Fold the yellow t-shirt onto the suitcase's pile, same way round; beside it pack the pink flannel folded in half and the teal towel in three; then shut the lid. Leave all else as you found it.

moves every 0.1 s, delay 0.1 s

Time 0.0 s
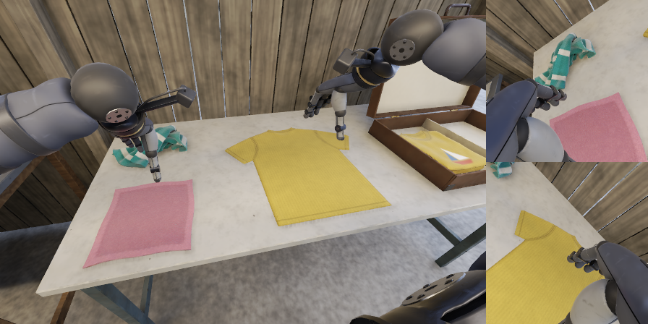C540 R548563362500600500460500592096t515488623i521606624m504606625r487607622l472604602e619526288 L448574339500600500540500408096t515512623i521394624m504394625r487393622l472396602e392544272 E477540

hold
E490498
E464494
E431489
E403484
E393483
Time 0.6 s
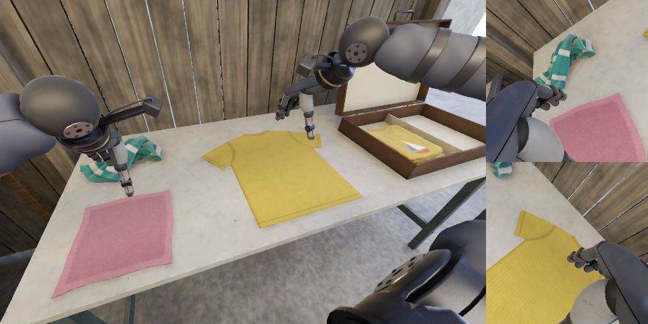C537 R507564370500600500435500576096t515488623i521606624m504606625r487607622l472604602e596527320 L418575319500600500565500424096t515512623i521394624m504394625r487393622l472396602e384545238 E460537

E403484
E433489
hold
hold
hold
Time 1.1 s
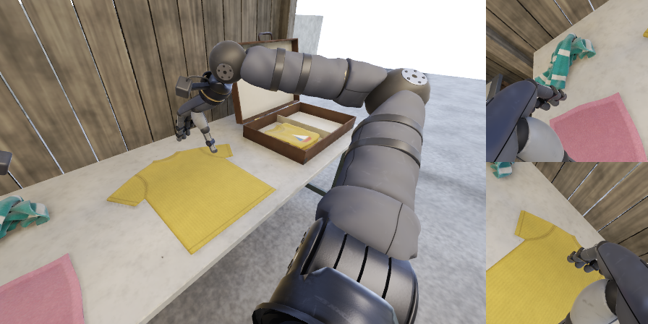C534 R466565366500600500416500554096t515488623i521606624m504606625r487607622l472604602e566528343 L395576291500600500584500446096t515512623i521394624m504394625r487393622l472396602e386546204 E443534

hold
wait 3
B500500498
B500500493
B500500485
B500500477
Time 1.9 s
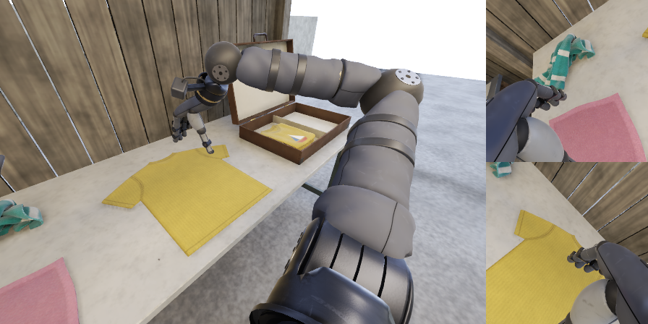C534 R466565366500600500416500554096t515488623i521606624m504606625r487607622l472604602e567528343 L395576291500600500584500446096t515512623i521394624m504394625r487393622l472396602e386546205 E443534

L501500501 B500500471
R501500501 B500500465
R501500500 B500500459
R501500500 B500500453
R501500500 B500500447
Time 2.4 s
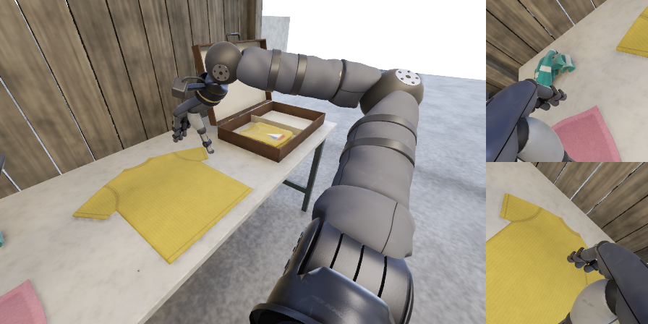C534 R466565366500600500416500554096t515488623i521606624m504606625r487607622l472604602e568528343 L395577291500600500584500446096t515512623i521394624m504394625r487393622l472396602e386546207 E443534

L501500501 B500500442
R501500500 B500500437
B500500433
B500500429
B500500426
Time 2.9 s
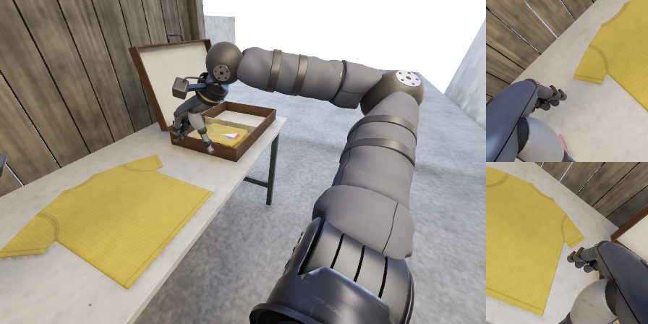C534 R466565366500600500416500554096t515488623i521606624m504606625r487607622l472604602e569529342 L395577291500600500584500446096t515512623i521394624m504394625r487393622l472396602e386546208 E443534

B500500422
L501499500 B500500420
R501500500 B500500418
B500500417
L500500500 B500500416
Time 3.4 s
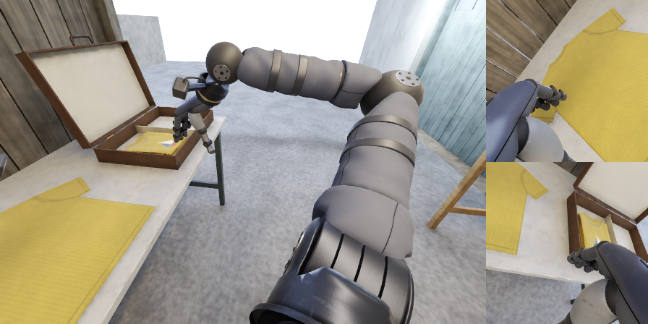C534 R466565366500600500416500554096t515488623i521606624m504606625r487607622l472604602e566529344 L395576291500600500584500446096t515512623i521394624m504394625r487393622l472396602e386546205 E443534

B500500416
B500500416
B500500417
B500500418
B500500421
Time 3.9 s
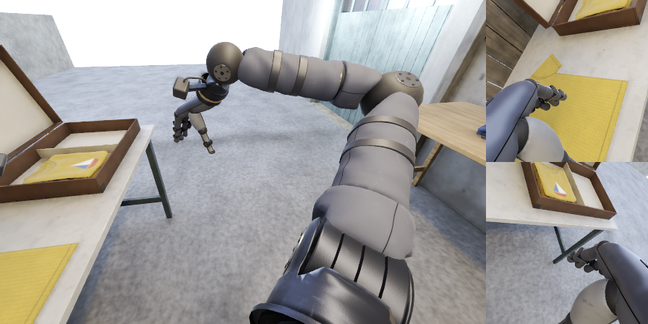C534 R466565366500600500416500554096t515488623i521606624m504606625r487607622l472604602e566529344 L395576291500600500584500446096t515512623i521394624m504394625r487393622l472396602e386546205 E443534

B500500424
B500500427
B500500431
B500500435
L500500499 B500500440
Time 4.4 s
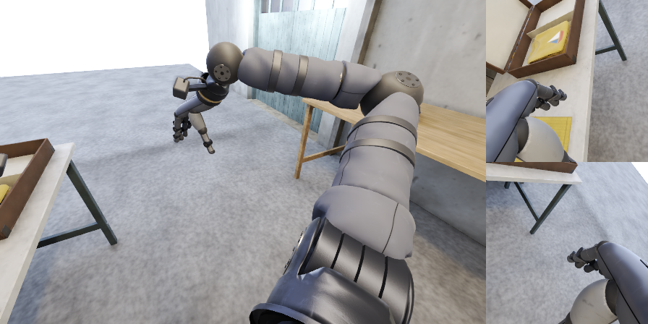C534 R466565366500600500416500554096t515488623i521606624m504606625r487607622l472604602e566529344 L395576291500600500584500446096t515512623i521394624m504394625r487393622l472396602e386546205 E443534

B500500445
R499499499 B500500450
L499500499 B500500456
R499500500 B500500462
B500500469
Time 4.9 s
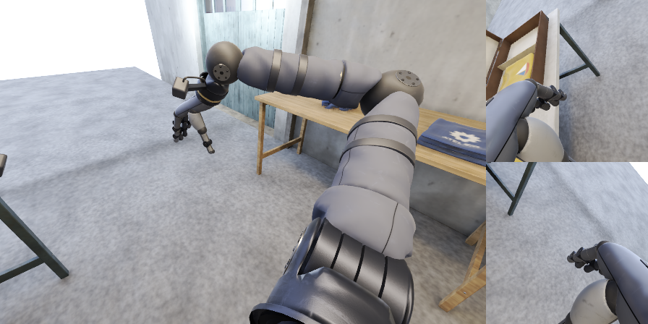C534 R466565366500600500416500554096t515488623i521606624m504606625r487607622l472604602e566529344 L395576291500600500584500446096t515512623i521394624m504394625r487393622l472396602e386546204 E443534

B500500475
B500500482
R499500499 L499500499 B500500489
hold
B505500499
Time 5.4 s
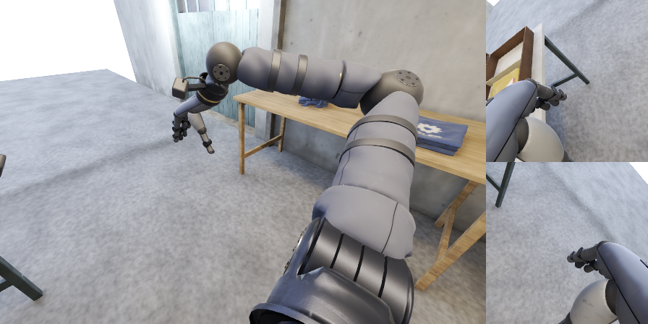C534 R466565366500600500416500554096t515488623i521606624m504606625r487607622l472604602e566528344 L395576291500600500584500446096t515512623i521394624m504394625r487393622l472396602e386546204 E443534

B515500500
B526500500
L497502502 B536500500
B545500500
B553500500
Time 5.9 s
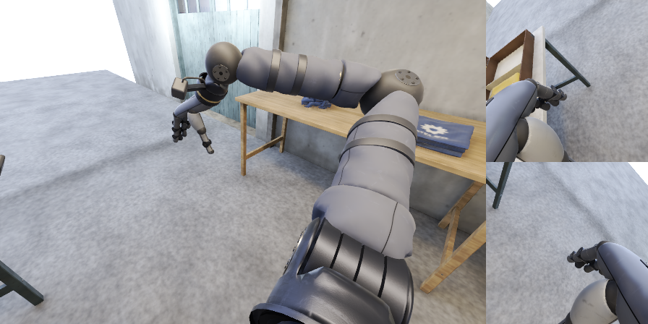C534 R466565366500600500416500554096t515488623i521606624m504606625r487607622l472604602e565528344 L395576291500600500584500446096t515512623i521394624m504394625r487393622l472396602e386546204 E443534

B558500499
B563500499
B566500499
B567500499
R499500500 B566500499
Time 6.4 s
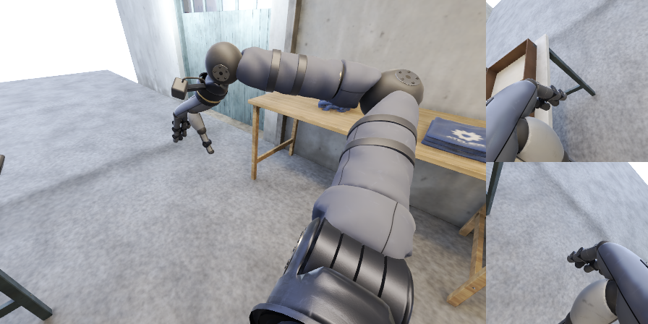C534 R466565365500600500416500554096t515488623i521606624m504606625r487607622l472604602e566528343 L395576291500600500584500446096t515512623i521394624m504394625r487393622l472396602e386546204 E443534

B563500499
B559500499
B553500499
B546500499
B538500499
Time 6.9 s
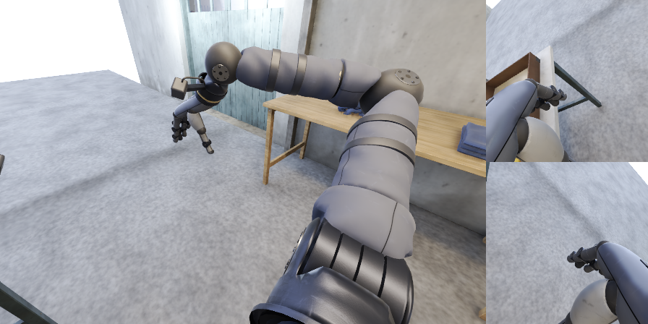C535 R466565365500600500416500554096t515488623i521606624m504606625r487607622l472604602e566528343 L395577291500600500584500446096t515512623i521394624m504394625r487393622l472396602e387546204 E443534

B528500500
B517500500
B507500501
B501500504
B499500511
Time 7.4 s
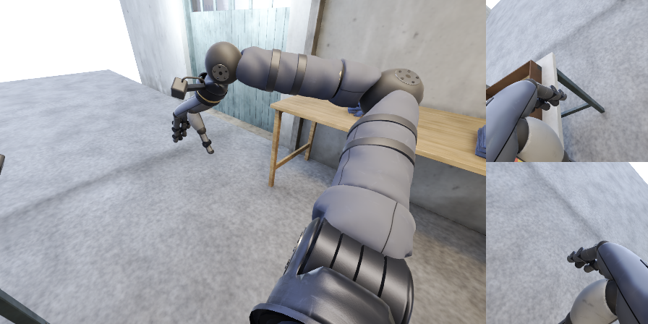C534 R466565365500600500416500554096t515488623i521606624m504606625r487607622l472604602e566528343 L395576291500600500584500446096t515512623i521394624m504394625r487393622l472396602e386546204 E443534

B500500519
B500500527
R498500500 L498501499 B500500535
R499500499 B500500542
B500500548
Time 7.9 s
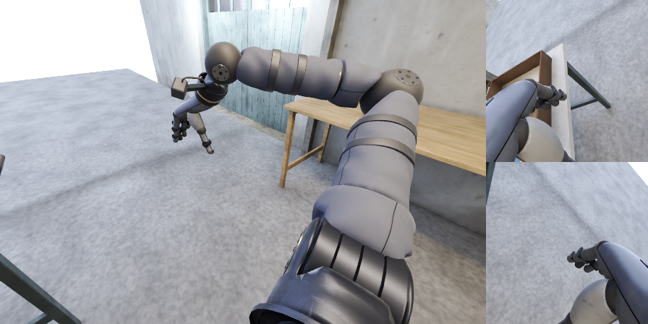C534 R465565365500600500416500554096t515488623i521606624m504606625r487607622l472604602e563528344 L395576291500600500584500446096t515512623i521394624m504394625r487393622l472396602e386546202 E443534

B500500554
R499500500 B500500560
L499500499 B500500565
B500500569
R500499499 B500500573
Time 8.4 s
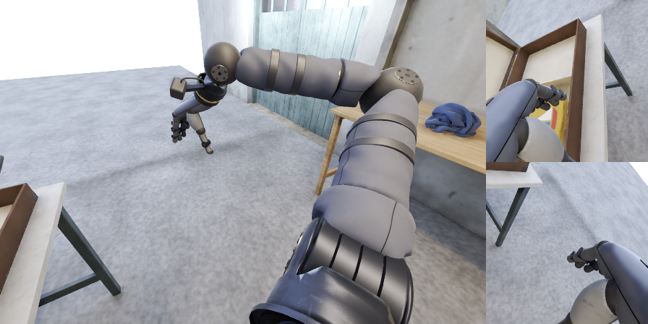C534 R465565365500600500416500554096t515488623i521606624m504606625r487607622l472604602e565528343 L394576291500600500584500446096t515512623i521394624m504394625r487393622l472396602e386546204 E443534

B500500577
B500500580
B500500582
L500500499 B500500583
B500500583
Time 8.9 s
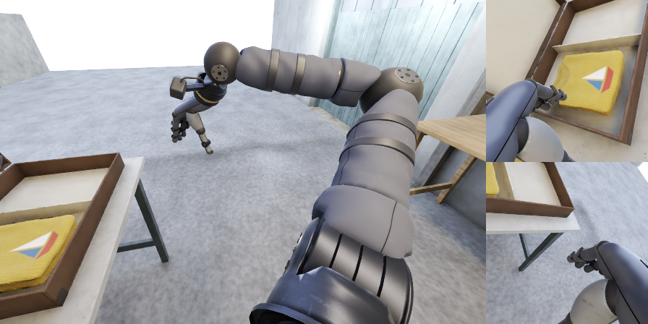C534 R465565365500600500416500554096t515488623i521606624m504606625r487607622l472604602e565527343 L394576290500600500584500446096t515512623i521394624m504394625r487393622l472396602e386546203 E443534

B500500583
B500500582
B500500580
B500500577
B500500574
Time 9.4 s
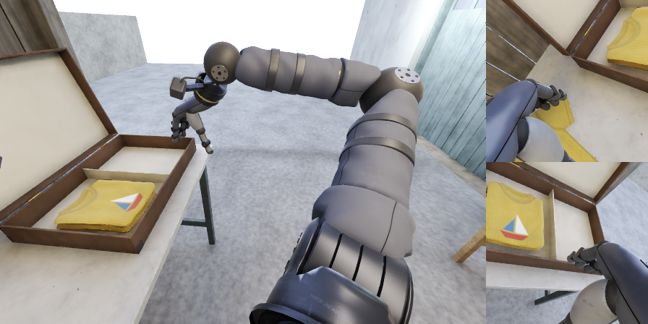C534 R465565365500600500416500554096t515488623i521606624m504606625r487607622l472604602e562527345 L394577290500600500584500446096t515512623i521394624m504394625r487393622l472396602e386546200 E443534

B500500570
B500500565
B500500560
B500500554
B500500548
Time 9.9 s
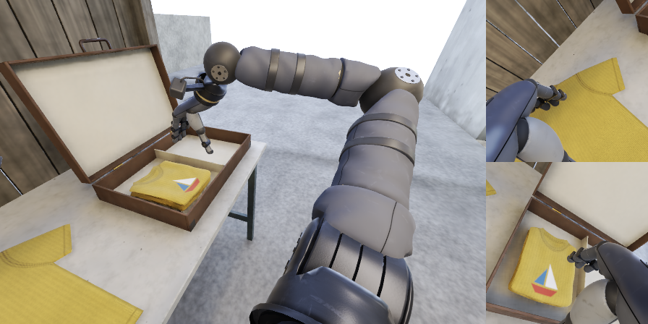C534 R465565365500600500416500554096t515488623i521606624m504606625r487607622l472604602e563527345 L394577290500600500584500446096t515512623i521394624m504394625r487393622l472396602e386546201 E443534

L501500501 B500500542
B500500535
R501500501 B500500527
B500500519
B500500512
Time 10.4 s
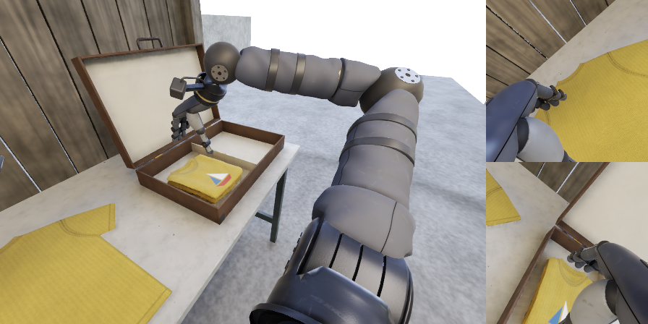C534 R465565366500600500416500554096t515488623i521606624m504606625r487607622l472604602e565528344 L395577291500600500584500446096t515512623i521394624m504394625r487393622l472396602e386546203 E443534

R502500500 L501499501
hold
hold
hold
hold
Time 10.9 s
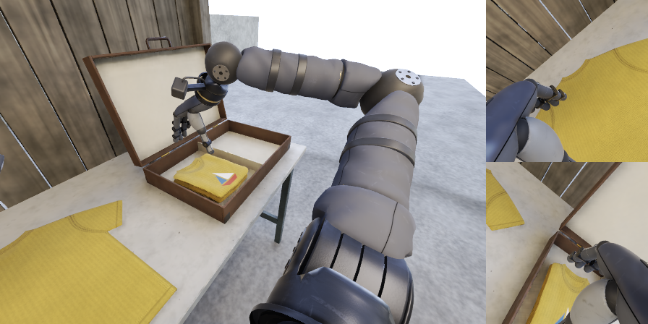C534 R466565365500600500416500554096t515488623i521606624m504606625r487607622l472604602e566528344 L395576291500600500584500446096t515512623i521394624m504394625r487393622l472396602e386546204 E443534

E502501
E518505
E547512
E581520
E611528
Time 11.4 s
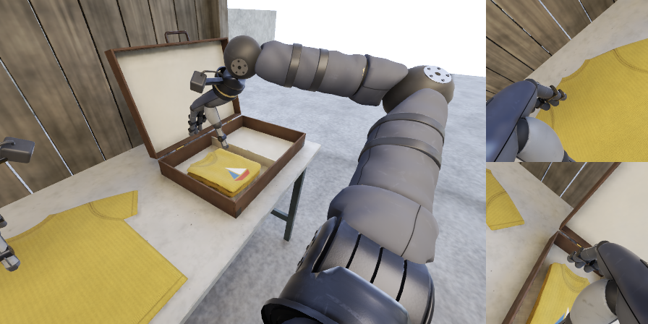C538 R497563370500600500429500571096t515488623i521606624m504606625r487607622l472604602e589527327 L411575313500600500571500429096t515512623i521394624m504394625r487393622l472396602e384545230 E455538

E631533
E638534
E630532
E609527
E576519
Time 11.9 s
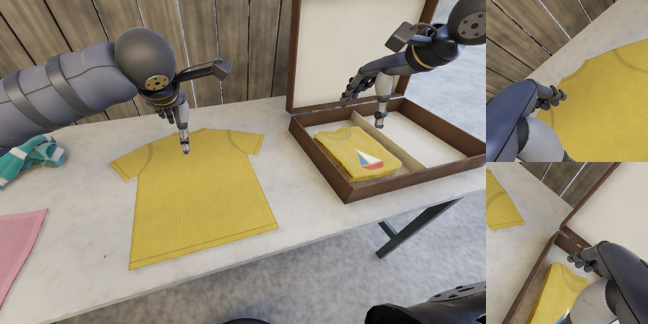C547 R586560342500600500489500599096t515488623i521606624m504606625r487607622l472604602e631523250 L484572351500600500511500401096t515512623i521394624m504394625r487393622l472396602e410541304 E494547

hold
hold
hold
hold
hold
hold
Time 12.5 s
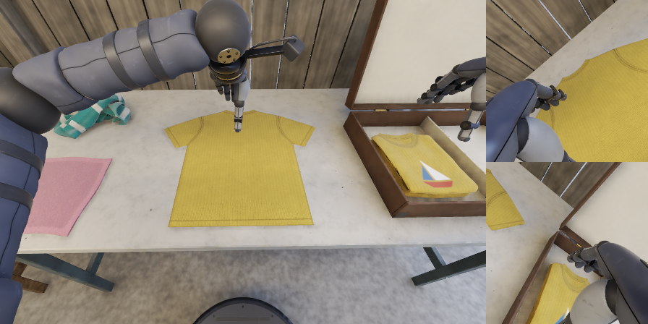C549 R597559333500600500499500600096t515488623i521606624m504606625r487607622l472604602e633523237 L496571352500600500501500400096t515512623i521394624m504394625r487393622l472396602e418541313 E500549

hold
L492505505t500493501i500507501m500508500r500508500l500505503
L485510510t500489501i500512501m500512500r500512500l500509505
L480513513t500488501i500513501m500512500r500512500l500509504
L478514514t500488500i500512500m500512500r500512500l501510504
L476516515t500488500i500511500m500512500r500512500l501508503
